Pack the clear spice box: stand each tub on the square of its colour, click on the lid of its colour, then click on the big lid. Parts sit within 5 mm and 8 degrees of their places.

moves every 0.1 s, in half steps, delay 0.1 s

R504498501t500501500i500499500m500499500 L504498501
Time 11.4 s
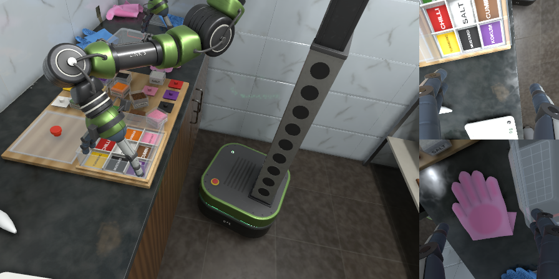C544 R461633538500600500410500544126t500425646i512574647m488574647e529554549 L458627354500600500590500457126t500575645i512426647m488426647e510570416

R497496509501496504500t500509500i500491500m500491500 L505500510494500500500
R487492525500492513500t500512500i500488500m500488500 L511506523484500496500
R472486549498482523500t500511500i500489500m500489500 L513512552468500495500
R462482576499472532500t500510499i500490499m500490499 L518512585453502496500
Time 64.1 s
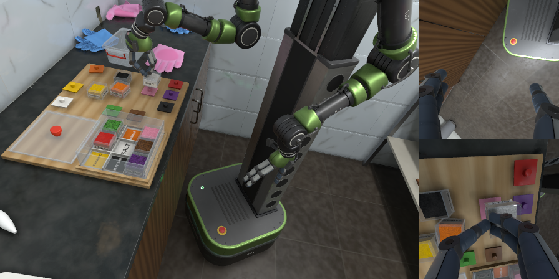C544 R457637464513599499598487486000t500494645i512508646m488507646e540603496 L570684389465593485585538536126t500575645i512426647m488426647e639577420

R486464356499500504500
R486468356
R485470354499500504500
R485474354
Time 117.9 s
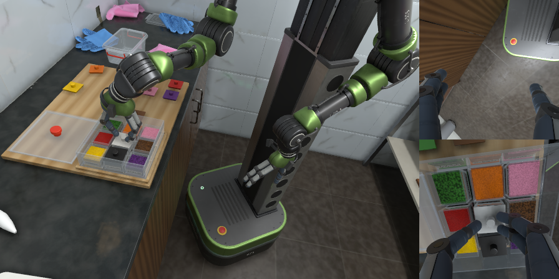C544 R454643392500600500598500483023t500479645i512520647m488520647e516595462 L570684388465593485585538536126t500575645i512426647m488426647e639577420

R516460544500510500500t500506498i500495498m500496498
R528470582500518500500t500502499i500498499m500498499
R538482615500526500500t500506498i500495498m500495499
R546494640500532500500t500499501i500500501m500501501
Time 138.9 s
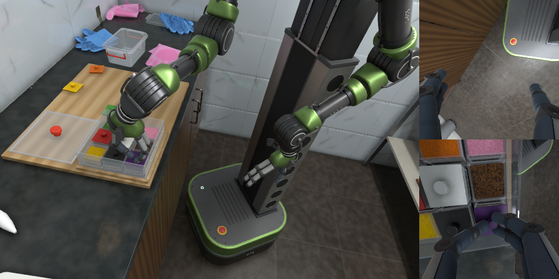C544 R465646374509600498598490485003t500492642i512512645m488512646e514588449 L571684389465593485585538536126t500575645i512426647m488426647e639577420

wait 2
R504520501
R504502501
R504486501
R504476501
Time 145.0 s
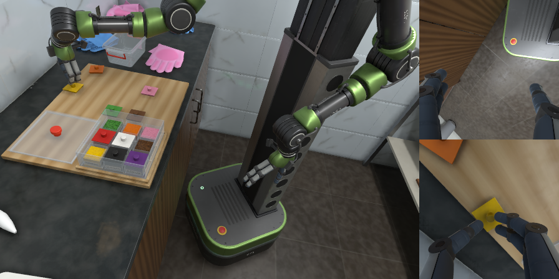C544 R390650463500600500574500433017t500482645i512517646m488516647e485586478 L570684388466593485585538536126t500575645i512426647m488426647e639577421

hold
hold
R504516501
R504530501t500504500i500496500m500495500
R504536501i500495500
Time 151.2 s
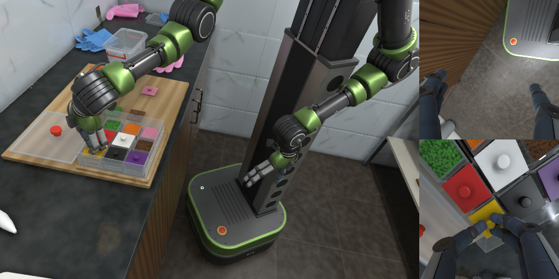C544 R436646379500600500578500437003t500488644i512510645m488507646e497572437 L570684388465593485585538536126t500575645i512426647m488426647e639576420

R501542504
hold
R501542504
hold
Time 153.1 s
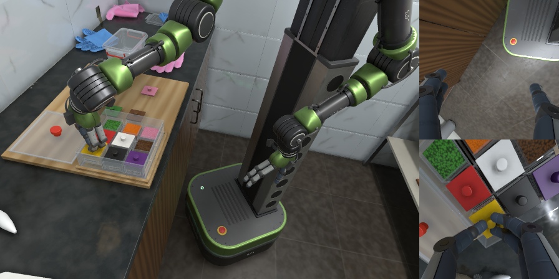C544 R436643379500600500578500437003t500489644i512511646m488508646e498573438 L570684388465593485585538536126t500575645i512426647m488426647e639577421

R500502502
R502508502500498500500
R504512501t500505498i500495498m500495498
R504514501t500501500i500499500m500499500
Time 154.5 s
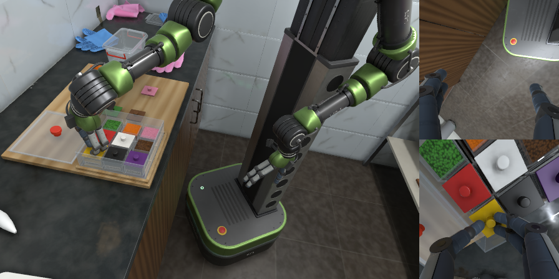C544 R436644379500600500578500438019t500482645i512518646m488518646e498573438 L570684388465593485585538536126t500575645i512426647m488426647e639577421

R503460506500498500500i500501500m500500501
R509460527498494500500t500504499i500497499m500496499
R518466556498486498500t500502500i500497500m500497500
R530472590497480496500t500502500m500498499
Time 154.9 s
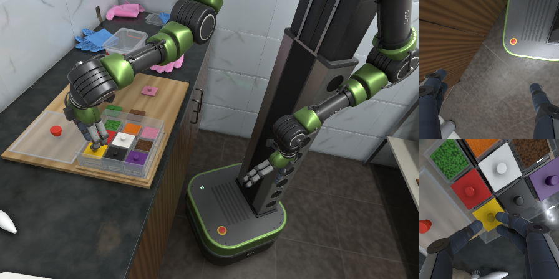C544 R437638381500600500580500440017t500483644i512517646m488517646e500578442 L570684388465593485585537536126t500575645i512426647m488426647e639577421

R539472613497474494500t500506499i500495499m500495499
R546476628497470494500t500501500i500499500m500499500
R547482634497468494500t500504499i500496499m500496499
R547492636497468494500t500497501i500502501m500502501
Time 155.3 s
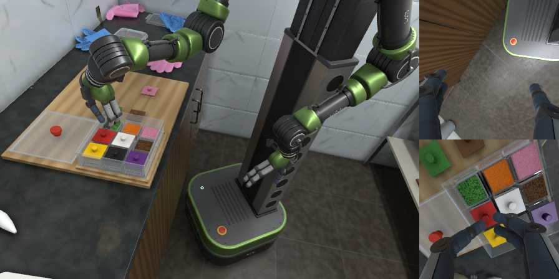C544 R444635400503600498588496453012t500486644i512514646m488514646e510592460 L570684388465593485585538536126t500575645i512426647m488426647e639577421

R547504634499468494500
R546522628499468494500
R543538621499470494500t500498501
R535558600499472494500
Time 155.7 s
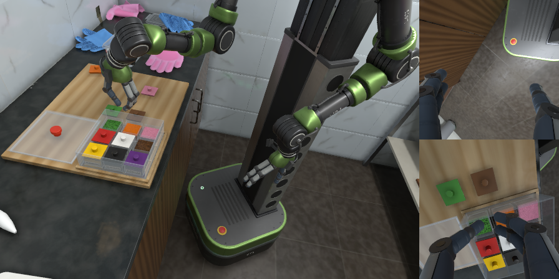C544 R451637421507600498595493470016t500483645i512516646m488516646e521600478 L570684388465593485585538536126t500575645i512426647m488426647e639577421

R527570575499476494500
R516568546499480496500
R508556525499484496500
R504536510
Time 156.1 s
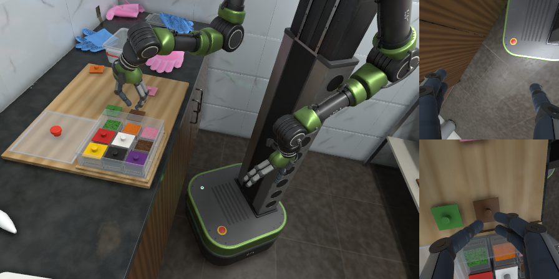C544 R454648431510599498598490482017t500482646i512516647m488516646e529602487 L570684389465593485585538536126t500575645i512426647m488426647e639577421

hold
hold
hold
hold
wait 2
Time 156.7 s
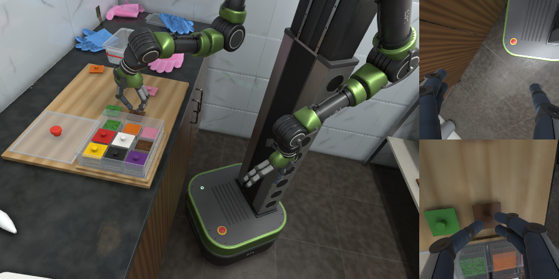C544 R455650431511599498598489484017t500482646i512516647m488516646e529602487 L570684388465593485585538536126t500575645i512426647m488426647e639577420

R500500500
R500500498
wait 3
R500516502
R500532502t500504500i500496500m500496500
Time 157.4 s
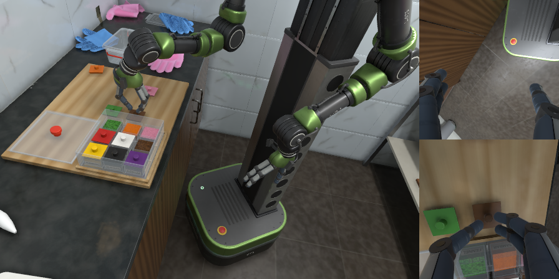C544 R454650431510599498598489484017t500482646i512516647m488516646e529602487 L570684388465593485585538536126t500575645i512426647m488426647e639577420

R500536502t500505500i500495500m500495500
R500528502t500505500
Rt500505500i500495500m500495500
R502508502t500501500i500495500m500499500
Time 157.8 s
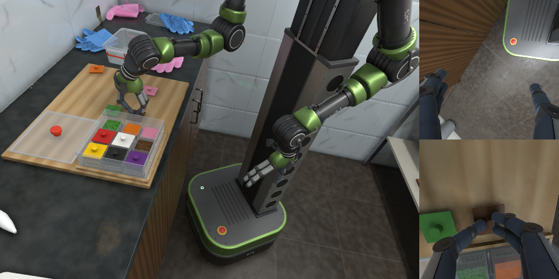C544 R454655431510599498598490484008t500487645i512512647m488512647e529602488 L570684388465593485585538536126t500575645i512426647m488426647e639577420

Rt500503499i500498499m500497499
Rt500507497i500494497m500494497
Rt500512495i500492496m500490496
Ri500491496
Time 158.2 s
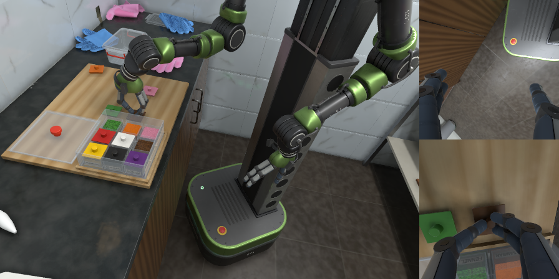C544 R454655431510599498598490484004t500489645i512510646m488511646e529602488 L570684388465593485585538536126t500575645i512426647m488426647e639577420

R502502502
R504496501
R504480501
R502458500
R501428496
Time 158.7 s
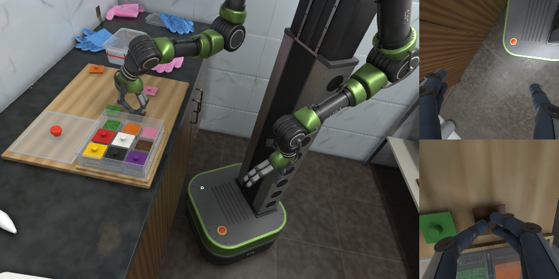C544 R455655431510599498598489484004t500490644i512510646m488511646e529602488 L570684388465593485585538536126t500575645i512426647m488426647e639577420

R504404487
R512396465
R522402439
R530424412
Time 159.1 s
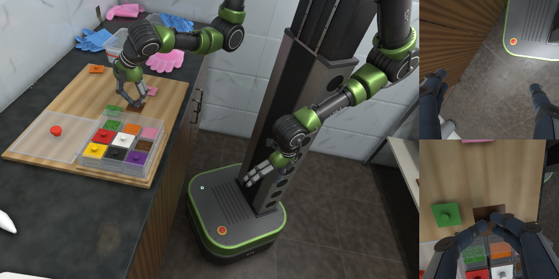C544 R455639428510599498598490484004t500490644i512510646m488511646e526602484 L570684388465593485585538536126t500575645i512426647m488426647e639577421

R536450390
R540476380
R544496375
R543510381500498500500
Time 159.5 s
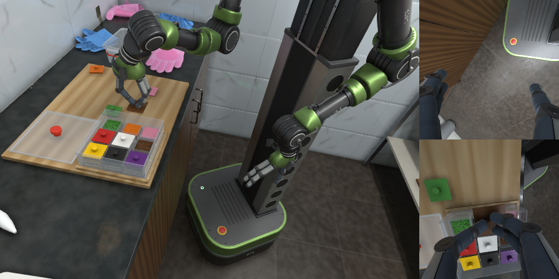C544 R461631411510599498598490484004t500490644i512510646m488511646e522599473 L570684388465593485585538536126t500575645i512426647m488426647e639577420

R538518392
R532520411
R523518433
R515514457
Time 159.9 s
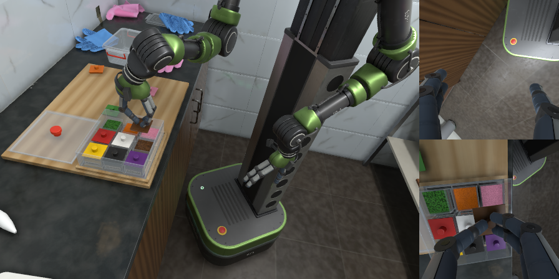C544 R467634393510599499598490485004t500490644i512510646m488511646e520596464 L570684388465593485585538536126t500575645i512426647m488426647e639577420

R508506478
R505502493
hold
hold
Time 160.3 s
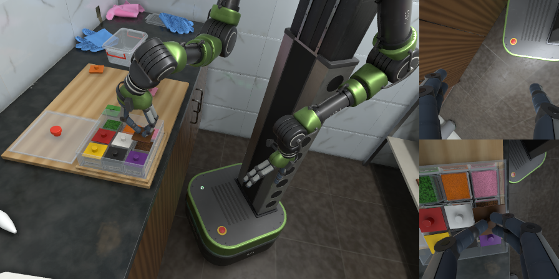C544 R468635389510599499598490485004t500490644i512510646m488511646e520595462 L570684388465593485585538536126t500575645i512426647m488426647e639577420

hold
R496518499507500491500
R491534497511502484500
R492544499513502482500
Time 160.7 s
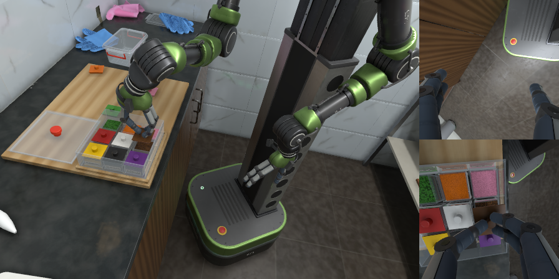C544 R468637389512599500598488485004t500490644i512510646m488511646e519595462 L570684388465593485585538536126t500575645i512426647m488426647e639577421

R496540503510502486500
R501530504505500491500
R500520502
R498510500
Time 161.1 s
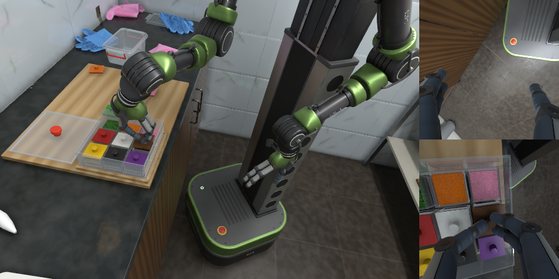C544 R468644389521598506597481483004t500490644i512510646m488511646e516593458 L570684388465593485585538536126t500575645i512426647m488426647e639577420

R495506497498500502500
R498506498493500509500
R502508502489500516500
R507512507489500516500
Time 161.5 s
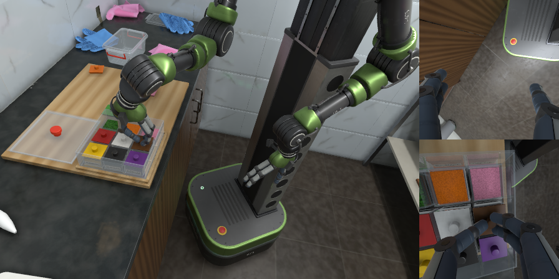C544 R467645388517598503597484483004t500490644i512510646m488511646e517594459 L570684388465593485585538536126t500575645i512426647m488426647e639577420

R510516509490500514500
R507522507493500509500
R505530507
R503538506
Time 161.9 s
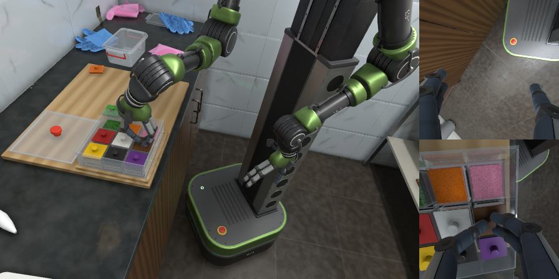C544 R468646389510599498598490484003t500491644i512510646m488511646e520596463 L570684389465593485585538536126t500575645i512426647m488426647e639576420

R505542505
R505542505
hold
hold
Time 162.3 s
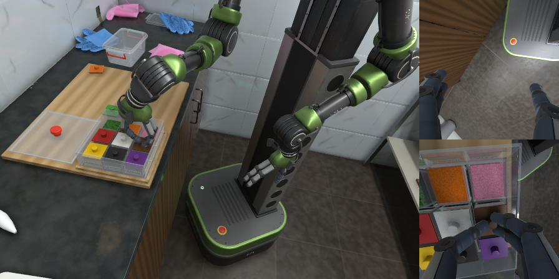C544 R467646389509600497598491484003t500492643i512511645m488512646e520596463 L571684389465593485585538536126t500575645i512426647m488426647e639577420

hold
R505520505
R505502505
R505488505
R505478505
R503476506
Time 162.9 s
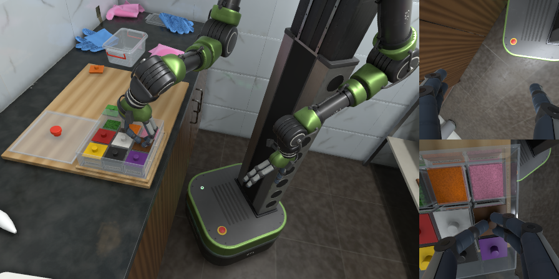C544 R468646389510599498598490484003t500491644i512510646m488511646e520596463 L570684388465593485585538536126t500575645i512426647m488426647e639577421

hold
hold
hold
hold
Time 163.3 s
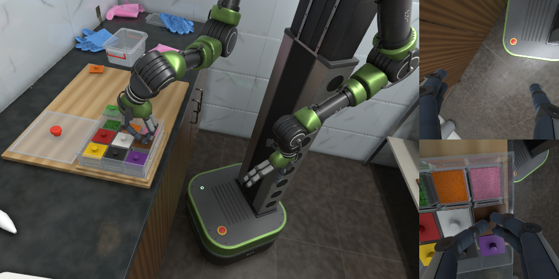C544 R468643389510599498598490484003t500491644i512510646m488511646e520596463 L570684388465593485585538536126t500575645i512426647m488426647e639577421

hold
R502506500
R502512500500502500500
R502514500t500505497i500495498m500494497
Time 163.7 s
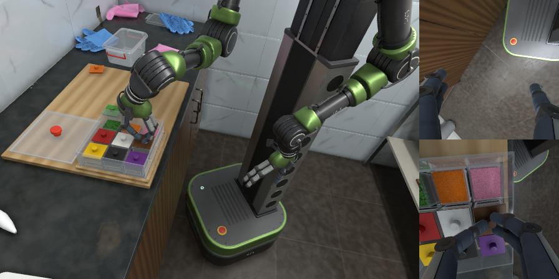C544 R468643389510599498598489484003t500491644i512510646m488511646e520596463 L570684388465593485585538536126t500575645i512426647m488426647e639577421

R502512500t500497500i500502500m500501499
R502508500t500491501i500507500m500506500
Rt500491502i500508501m500507501
Rt500492502i500508501m500507501
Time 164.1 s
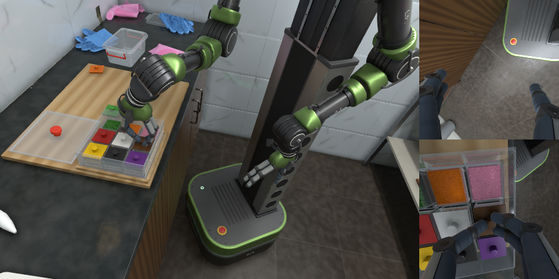C544 R468645389510599498598489483011t500486645i512513646m488514646e520596463 L570684388465593485585538536126t500575645i512426647m488426647e639577421

Rt500495501i500504500m500503500
Rt500495501i500501500m500501500
hold
Rt500496501
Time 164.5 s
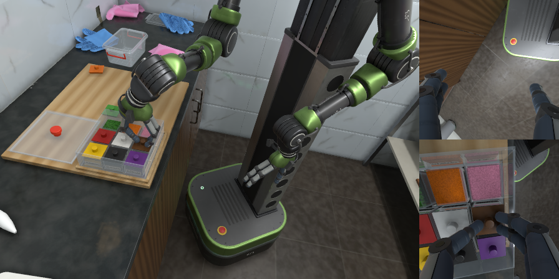C544 R468645389510599498598490483019t500482645i512518646m488518647e520596463 L570684388465593485585538536126t500575645i512426647m488426647e639577421

hold
hold
R500494502t500495501i500501500m500501500
R500482502
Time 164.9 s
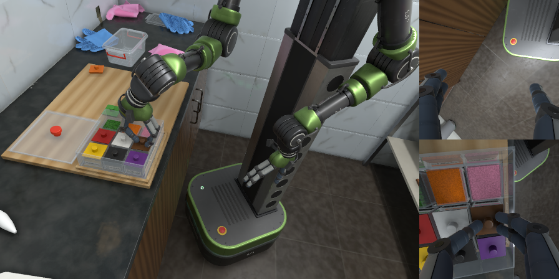C544 R468645389510599498598490483020t500481645i512518646m488518647e520596463 L570684388465593485585538536126t500575645i512426647m488426647e639577420

R500468502
R497458505t500504500i500498500m500498500
R484460525500510500500t500505498i500497499m500497499
R466466548500520502500t500504499i500498500m500497500
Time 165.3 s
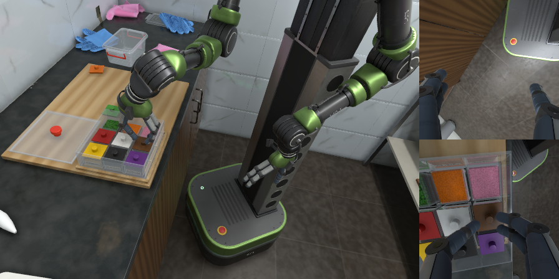C544 R468640389510599498598490483023t500479646i512518646m488518647e520596463 L570684388465593485585538536126t500575645i512426647m488426647e639577421

R444472578501532504500t500504498i500497499m500497499
R429476597501540506500t500508497i500495498m500494498
R419480609503546506500t500501500i500499500m500499500
R416484614503548506500t500504499i500497499m500496499
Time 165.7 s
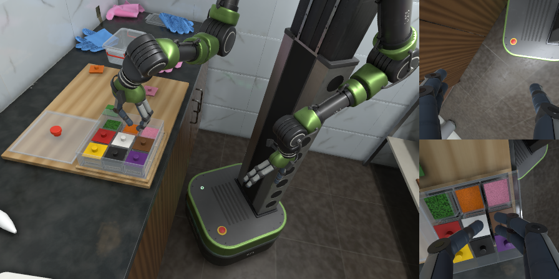C544 R459636401508600497594492466012t500485643i512514645m488514645e518597468 L570684388465593485585538536126t500575645i512426647m488426647e639577421

R416494614505548505500t500497502i500502501m500501501
R416504614505548507500i500502501m500503501
R418520611505548507500t500497502
R423538606505548507500
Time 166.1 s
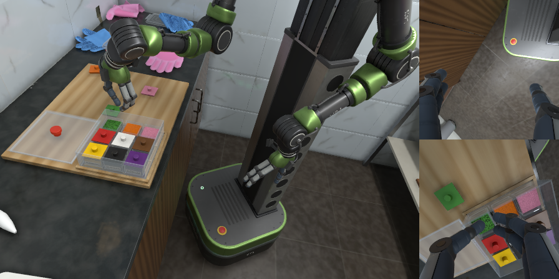C544 R447635417505600497583494445013t500484645i512515646m488514646e515597471 L570684388465593485585538536126t500575645i512426647m488426647e639577421

R438558588505544505500
R453570567505540503500
R472568539505532503500
R485556521503524504500
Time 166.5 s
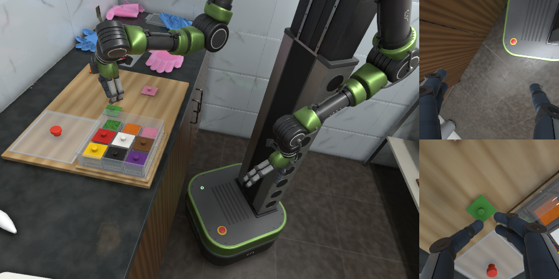C544 R435644433501600499565498424017t500482646i512516646m488516646e512597474 L570684388465593485585538536126t500575645i512426647m488426647e639577421

R495534509
R501516504
hold
hold
